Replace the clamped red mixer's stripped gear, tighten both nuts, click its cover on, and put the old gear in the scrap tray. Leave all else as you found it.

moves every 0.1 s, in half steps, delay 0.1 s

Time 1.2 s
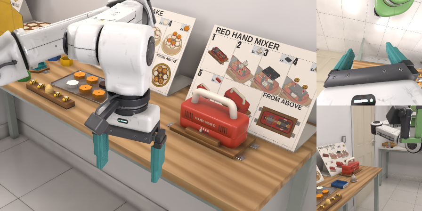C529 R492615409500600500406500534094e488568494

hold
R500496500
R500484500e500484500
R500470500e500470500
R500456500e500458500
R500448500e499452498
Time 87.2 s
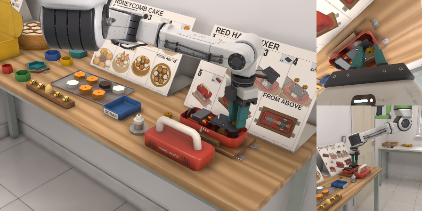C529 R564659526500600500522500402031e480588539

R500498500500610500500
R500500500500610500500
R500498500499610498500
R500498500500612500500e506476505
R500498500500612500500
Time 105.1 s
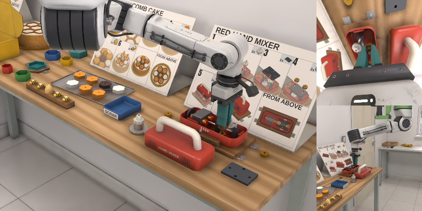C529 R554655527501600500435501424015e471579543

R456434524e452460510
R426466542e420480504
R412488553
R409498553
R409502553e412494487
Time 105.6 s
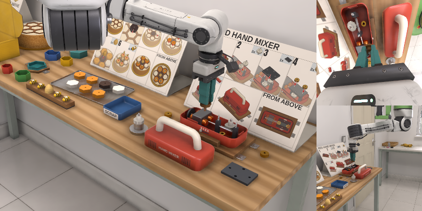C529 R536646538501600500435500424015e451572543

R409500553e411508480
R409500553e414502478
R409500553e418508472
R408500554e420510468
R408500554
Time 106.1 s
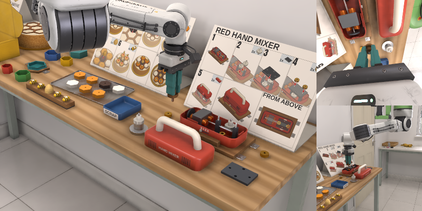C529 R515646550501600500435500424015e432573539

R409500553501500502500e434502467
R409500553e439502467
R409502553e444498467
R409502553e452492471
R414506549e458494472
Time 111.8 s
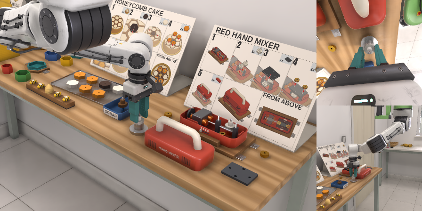C529 R491667543500600500435500424026e410589522

hold
hold
hold
hold
R500476500
R500450500
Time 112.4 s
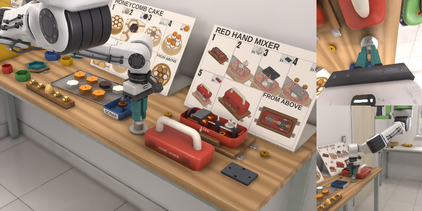C529 R491666543500600500435500424015e410588523

R502424499
R508414497e500456513
R535428490e521472524
R568454483
R588478477
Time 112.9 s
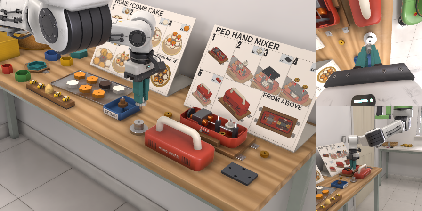C529 R496648542500600500435500424015e414579528

R596492477
R597500475
R599502474
R599500474e596518529
R599500474
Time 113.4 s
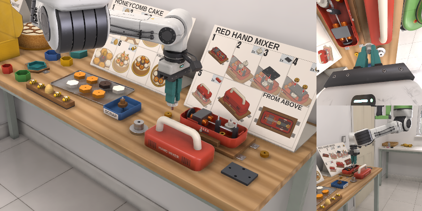C529 R522646535500600500435500424015e439582539

R599500474
R597500475
R597504475
R593510476
R565532483
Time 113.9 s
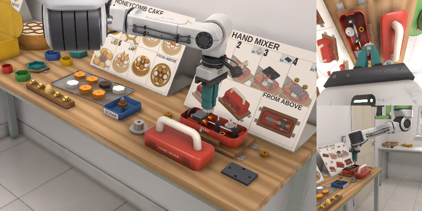C529 R548647529500600500435499424015e466584542

R534554491
R510554497e509536488
R502538499
R498518501
hold
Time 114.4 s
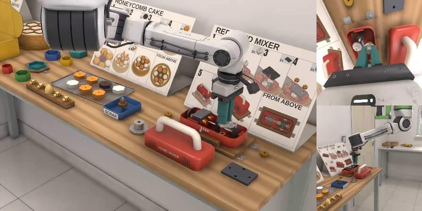C529 R555658527500600500435500424015e470590540

hold
R499500498
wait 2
R500504500
R499510498
R500518497
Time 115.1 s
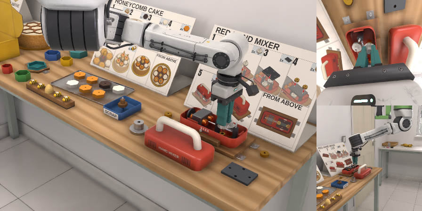C529 R555659527500600500435500424015e470591540

R502522499
R500524500
R500522500
R500514500
hold
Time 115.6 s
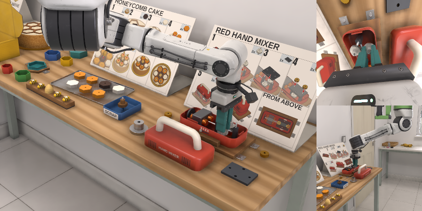C529 R555665527500600500435500424015e470593539

hold
R499504498500500500513
hold
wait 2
R500502500
hold
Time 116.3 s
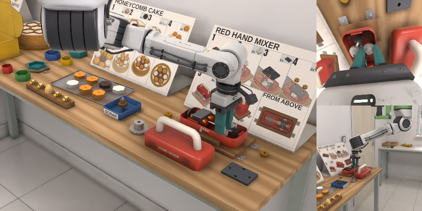C529 R555665527500600500435500424028e470593539

R500488500
R500466500
R503446488500500500540
R506438462500500500540
R516452432500500500540
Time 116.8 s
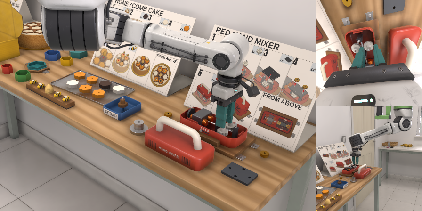C529 R555655523500600500435500424028e471589540

R520478408500500500540e539510492
R523496396500500500540e552522485
R522502392500500500540e557522482
R521516400500500500532e557526479
R519538417e547532476
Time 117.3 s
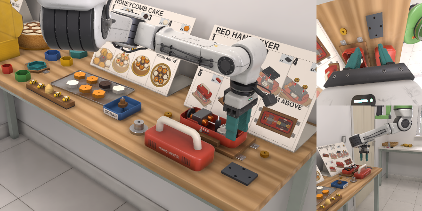C529 R561654497500600500435500424060e484593536

R513554445e530538477
R505556474e511534481
R499542493
R500518500
R500504500
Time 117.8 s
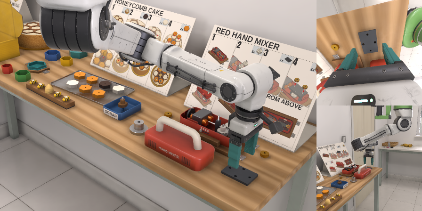C529 R562665490500600500435500424074e488600532

hold
hold
R502524499
R504550499
R504558499
R500550500
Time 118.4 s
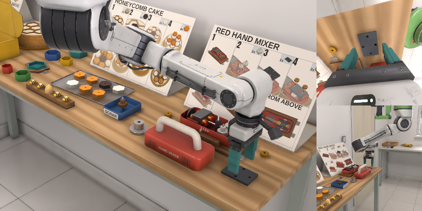C529 R563672490500600500435500424074e488603530

R497530500
R500510500
hold
R500500500500500500460
R499498498500500500460
R499498498500500500460
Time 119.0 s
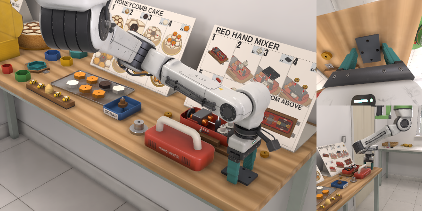C529 R563677490500600500435500424074e488605530

R500500500
hold
R500500500500500500460
R500498500500500500460
R500498500500500500490
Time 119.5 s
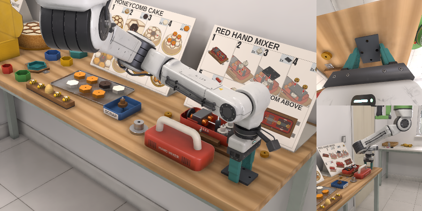C529 R563677490500600500435500424058e488605530

R500500500500500500490
R500500500500500500490
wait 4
R500468500
R500434500
R500408503e502462519
